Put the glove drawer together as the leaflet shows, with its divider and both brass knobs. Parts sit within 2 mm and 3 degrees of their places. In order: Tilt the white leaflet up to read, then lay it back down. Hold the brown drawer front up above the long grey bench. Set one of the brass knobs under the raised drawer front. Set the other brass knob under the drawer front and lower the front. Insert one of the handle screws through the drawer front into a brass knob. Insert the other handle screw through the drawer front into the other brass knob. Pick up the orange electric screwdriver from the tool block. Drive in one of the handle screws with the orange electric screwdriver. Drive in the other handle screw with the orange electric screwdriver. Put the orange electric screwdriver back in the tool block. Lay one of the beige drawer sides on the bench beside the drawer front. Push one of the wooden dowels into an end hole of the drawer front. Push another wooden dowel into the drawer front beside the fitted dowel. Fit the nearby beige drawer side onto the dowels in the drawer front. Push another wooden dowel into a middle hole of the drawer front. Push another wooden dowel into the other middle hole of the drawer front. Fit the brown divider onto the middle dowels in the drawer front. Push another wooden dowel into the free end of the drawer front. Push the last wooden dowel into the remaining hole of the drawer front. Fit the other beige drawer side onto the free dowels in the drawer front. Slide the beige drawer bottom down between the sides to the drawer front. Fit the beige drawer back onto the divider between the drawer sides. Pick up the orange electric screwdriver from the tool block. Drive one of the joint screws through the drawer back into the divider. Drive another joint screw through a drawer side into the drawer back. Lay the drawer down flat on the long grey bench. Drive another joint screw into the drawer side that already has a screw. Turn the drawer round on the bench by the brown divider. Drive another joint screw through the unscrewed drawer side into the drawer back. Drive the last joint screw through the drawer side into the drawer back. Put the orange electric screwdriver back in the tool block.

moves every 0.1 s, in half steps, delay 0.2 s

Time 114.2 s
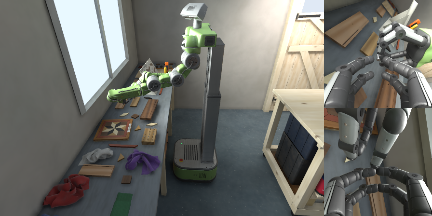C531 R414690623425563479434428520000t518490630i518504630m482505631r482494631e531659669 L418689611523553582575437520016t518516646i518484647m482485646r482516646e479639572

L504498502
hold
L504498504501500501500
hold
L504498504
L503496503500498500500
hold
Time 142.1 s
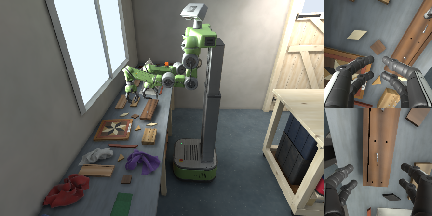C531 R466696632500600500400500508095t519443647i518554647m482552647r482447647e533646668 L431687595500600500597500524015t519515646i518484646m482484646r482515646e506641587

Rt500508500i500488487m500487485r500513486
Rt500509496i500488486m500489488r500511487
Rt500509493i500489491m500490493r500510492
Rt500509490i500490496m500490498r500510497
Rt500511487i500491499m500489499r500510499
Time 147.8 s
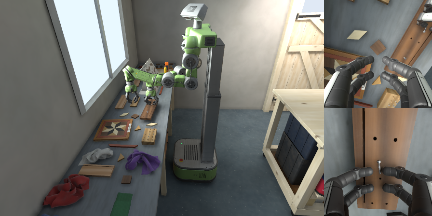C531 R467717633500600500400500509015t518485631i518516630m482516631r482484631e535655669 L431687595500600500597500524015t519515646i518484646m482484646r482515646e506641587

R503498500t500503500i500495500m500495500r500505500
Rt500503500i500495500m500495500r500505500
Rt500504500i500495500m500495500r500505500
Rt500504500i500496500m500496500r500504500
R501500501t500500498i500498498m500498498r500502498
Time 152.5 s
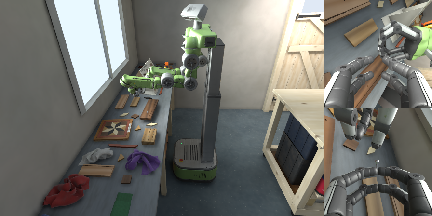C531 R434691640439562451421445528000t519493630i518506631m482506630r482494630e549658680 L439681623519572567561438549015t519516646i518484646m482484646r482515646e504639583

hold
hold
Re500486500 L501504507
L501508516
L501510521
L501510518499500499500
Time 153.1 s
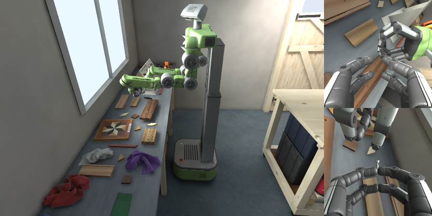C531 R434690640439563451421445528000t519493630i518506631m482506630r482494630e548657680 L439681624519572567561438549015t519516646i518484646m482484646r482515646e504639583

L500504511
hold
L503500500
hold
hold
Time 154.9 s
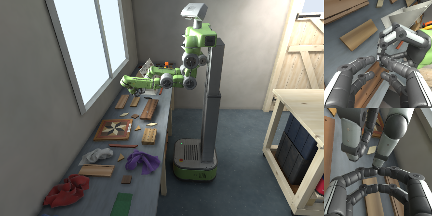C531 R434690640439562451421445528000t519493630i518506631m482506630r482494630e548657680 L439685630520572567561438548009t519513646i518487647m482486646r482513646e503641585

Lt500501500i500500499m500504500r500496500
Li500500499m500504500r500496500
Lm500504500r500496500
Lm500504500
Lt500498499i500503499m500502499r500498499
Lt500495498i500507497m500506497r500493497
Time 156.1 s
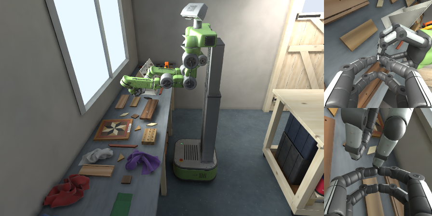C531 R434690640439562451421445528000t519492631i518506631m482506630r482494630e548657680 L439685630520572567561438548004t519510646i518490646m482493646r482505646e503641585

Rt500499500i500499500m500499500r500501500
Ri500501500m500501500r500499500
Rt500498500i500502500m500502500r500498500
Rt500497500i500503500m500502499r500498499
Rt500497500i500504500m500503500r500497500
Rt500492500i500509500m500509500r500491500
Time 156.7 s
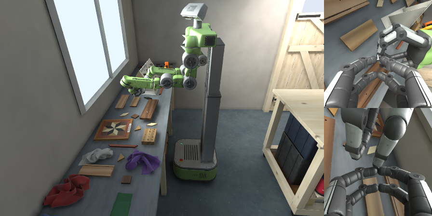C531 R434690640439562451421445528000t519491631i518507631m482507630r482492631e549657680 L439685630520572567561438548004t519510646i518490646m482493646r482505646e503641585

Ri500509500m500509501
Rm500507500r500493500
hold
hold
Rm500501500
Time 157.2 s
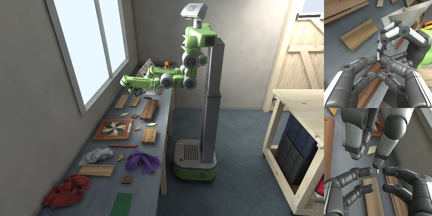C531 R434690640439562451421445528018t519483631i518517631m482516631r482484630e548657680 L439685630520572567561438548004t519510646i518490646m482493646r482505646e503641585

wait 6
R492506527499496501500 L503488486
R480512557497494503500 L505480470
R464502581497494503500 L510478466499504501500
R451478588497496503500 L512484472493510504500
R440440576501502501500 L517496486484518509500e503496506
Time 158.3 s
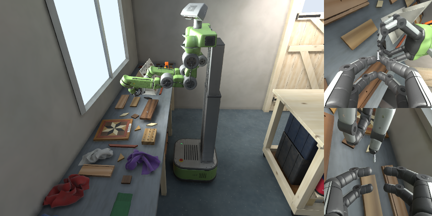C531 R431692646440562449421444527020t519482631i518518631m482518630r482482631e547657681 L439683627520572567562438548004t519510646i518490646m482493646r482505646e504640584

R435412556506506500500 L525508501476526512500e506500519
R432396545506508500500 L532516511468534516500e509502527
R431398546504506499500 L536518512463540519500e513504534
R433410549 L538522514461542520500
R439418549 L538522514463542519500
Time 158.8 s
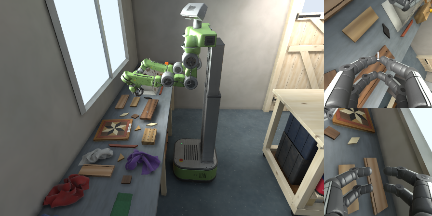C531 R415676663438561451422443527020t519482631i518518631m482518630r482482631e530651685 L444684624524583550575451545004t519510646i518490646m482493646r482505646e506638586

R452436540499500499500 L539522515461542517500
R468454527 L539520515461542517500
R485474514 L539520513463542519500
L541522511463542519500
L542526513461542517500
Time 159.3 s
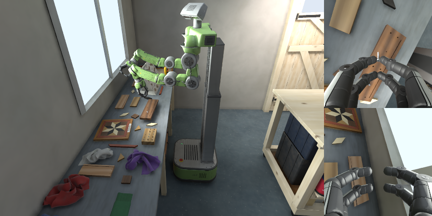C531 R401658674439563451421445527020t519482631i518518631m482518630r482482631e513638690 L453690627520598510595478524004t519510646i518490646m482493646r482505646e513642595

L541530511461540517500
L536530510466536516500e538526514
L531532509471532513500e532520508
L522536506480522508500e521516505
L513538502490512504500e513514502
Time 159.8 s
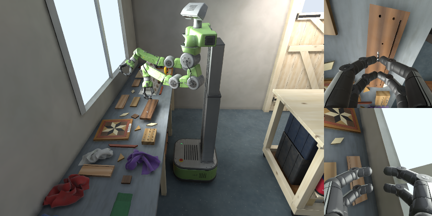C531 R400657675439563451421445528020t519482631i518518631m482518630r482482631e512638690 L462697629501596472600497492004t519510646i518490646m482493646r482505646e523650600

L506524497496504501500e504506499
Le500502500
hold
hold
L501504501
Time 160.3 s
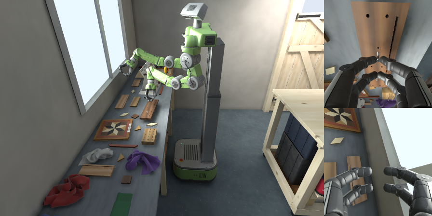C531 R400657675439563452421445528020t519482631i518518631m482518630r482482631e512638690 L465704629493593463598500482004t519510646i518490646m482493646r482505646e527652601

L503510503
L503512503
R501498499 L501510501
L503508500
hold
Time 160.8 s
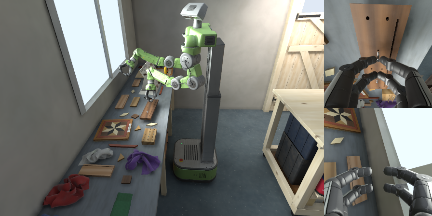C531 R400657675439563452421445528020t519482631i518518631m482518630r482482631e512638690 L465706630493593463598500482004t519510646i518490646m482493646r482505646e526653601

hold
L501498499
hold
hold
hold
L503498497
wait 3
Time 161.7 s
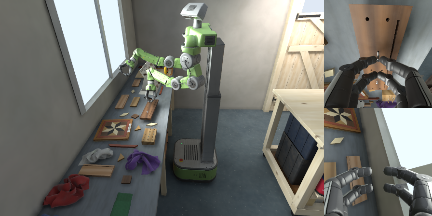C531 R400657675439563452421445528020t519482631i518518631m482518630r482482631e512638690 L465707630493593463598500482004t519510646i518490646m482493646r482505646e527654601

L501504499
L501506499
L501504499
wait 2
L501500499
L501502499
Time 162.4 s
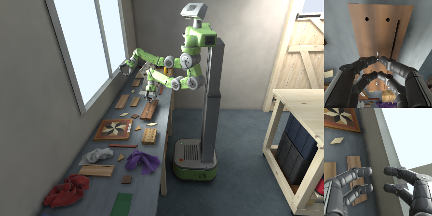C531 R400657675439563452421445528020t519482631i518518631m482518630r482482631e512638690 L465708630493593463598500482004t519510646i518490646m482493646r482505646e527654601

hold
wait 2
L501504499
L501510499
L501514499
L503512500
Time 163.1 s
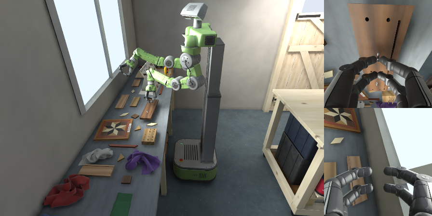C531 R400657675439563452421445528020t519482631i518518631m482518630r482482631e512638690 L465709630493593463598500482004t519510646i518490646m482493646r482505646e527654601

L503508500
hold
hold
Lt500497499i500504499m500504498r500496498
Lt500499500i500501500m500501500r500499500
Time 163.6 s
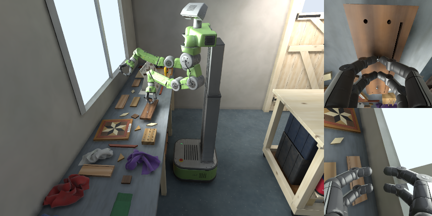C531 R400657675439563452421445528020t519482631i518518631m482518630r482482631e512638690 L465711630494593463598500482004t519510646i518490646m482493646r482505646e527656601

Lt500501500i500499500m500499500r500501500
Lt500501500i500499500m500499500r500501500
Lt500502500i500498500m500498500r500502500
Lt500503500i500497500m500497500r500502500
Lt500504500i500495500m500496500r500504500
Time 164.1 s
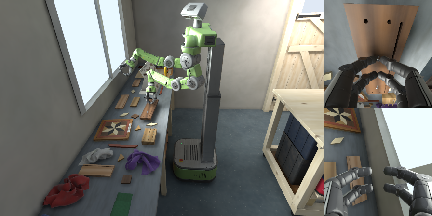C531 R400657675439563452421445528020t519482631i518518631m482518630r482482631e512638690 L465711630493593463598500482007t519512646i518489646m482492646r482507646e527656601

Lt500501500i500497500
Li500498500
hold
hold
hold
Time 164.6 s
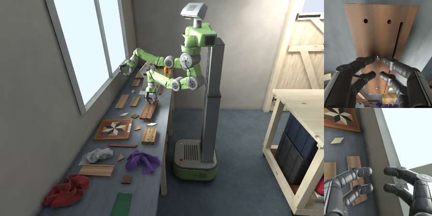C531 R400657675439563452421445528020t519482631i518518631m482518630r482482631e512638690 L465711630493593463598500482013t519515646i518485646m482488646r482511646e527656601

L503496497
L503480497
L501464499m500497500r500504500
L501458499t500501500
L501462499m500497500r500504500
L501476499i500499500
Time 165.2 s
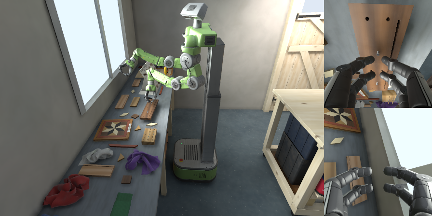C531 R400657675439563451421445528020t519482631i518518631m482518630r482482631e512638690 L465706630493593463598500482013t519514646i518485646m482486646r482513646e527654601

Lt500501500
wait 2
Rt500498502i500502502m500502502r500498502
Rt500486511i500514511m500514511r500486511
Rt500466517i500534517m500534517r500466517
Rt500455513i500543514m500543514r500457514
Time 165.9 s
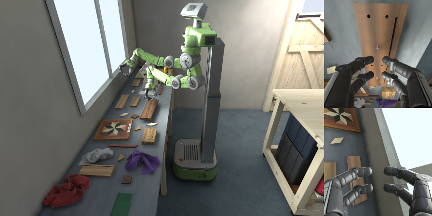C531 R400657675439563452421445528021t519482631i518518631m482518631r482482631e512638690 L465703630494593463598500482016t519516646i518484646m482484646r482516646e526651601

Rt500461504i500537505m500537505r500463505
Rt500477499i500525499m500525499r500475499
Rt500490498
hold
Ri500501499
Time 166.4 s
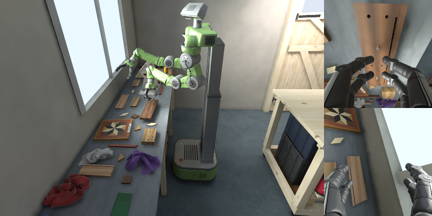C531 R400657675439563452421445528123t519429648i518568648m482568648r482432648e512638690 L465703630493593463598500482016t519516646i518484646m482484646r482516646e526651601

R513506488502500496500t500507500i500495500m500495500r500505500 L495494489503498500500
R531520468506500489500t500506500r500505500 L481484468507492502500
R553536445513500482500i500496500m500496500r500504500 L465476442511484500500
R570550426518500475500t500499500i500499500 L454472419514476500500e481498474
R579558415519502471500t500504501i500493502m500493502r500507502 L445474406517472501500
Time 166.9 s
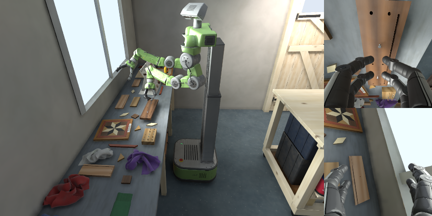C531 R403659672441565453420447527122t519432647i518570647m482570647r482431647e513638689 L463701627494594465599500484016t519516646i518484646m482484646r482516646e526651600

R583562411522502468500t500499500i500501500m500499500r500501500 L440482398518470502500
R585562412524502470500t500503501i500495501m500494501r500505501 L437488395517470503500
R586562414524502470500t500499500i500502499m500502499r500498499 L437494395517470503500
R588562415522502468500t500502500i500499500m500499500r500501500 L438498396518470505500
R586562414521502470500t500506500i500494501m500493501r500507501e506494478 L440502395518468505500e453504462
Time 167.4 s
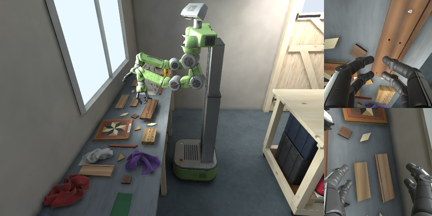C531 R423674652459585467409464520117t519433647i518566648m482565648r482435648e524640678 L449696604501598479600501509016t519516646i518484646m482484646r482516646e520650592

R588564412522502471500t500499499i500501499m500502499r500498499 L445510401517470503500
R589562414522502471500 L450518412515474505500
R586560419521502472500t500496499 L460522428511478503500
R580554425519502474500 L471518445507484504500
R570546434516502476500 L483512467504490504500
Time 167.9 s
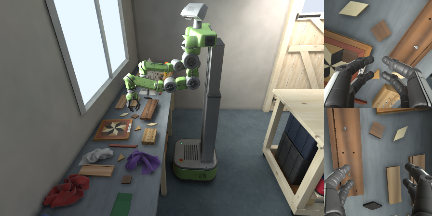C531 R446692630482598487403485517114t519434647i518565648m482564647r482435647e528639668 L433698578502600496594500535016t519516646i518484646m482484646r482516646e508649582

R555534451512502483500
R538522470506502489500
hold
hold
hold
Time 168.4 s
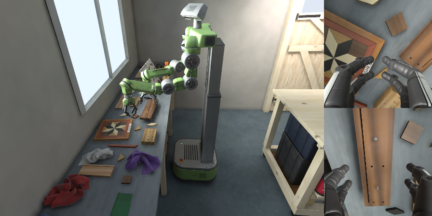C531 R462703615499600501402499518117t519433647i518566647m482567647r482433647e526638659 L429701570500600500590500543016t519516646i518484646m482484646r482516646e505650579

R501500501500500500500 L501498501
hold
hold
hold
hold
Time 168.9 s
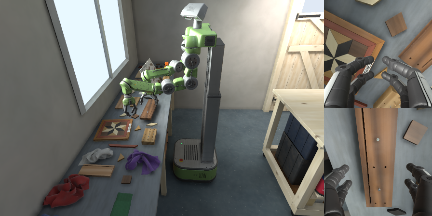C531 R463703615500600501402500518117t519433647i518566647m482567647r482433647e526638659 L429701570500600500591500542016t519516646i518484646m482484646r482516646e505650579

R503520506e500518503 L501498504e497498500
R504542507499500501500e499516501 Le496498501
R504556507
R501550501 L501496501
R501546501
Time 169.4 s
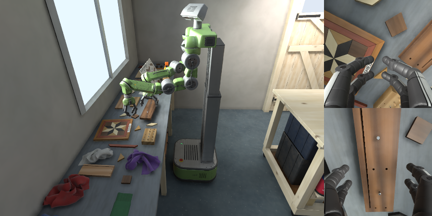C531 R463709615500600500402500518117t519433647i518566647m482567647r482433647e526640659 L429701571500600500591500542016t519516646i518484646m482484646r482516646e505650579

R503532500
R503518503
hold
R501498501
hold
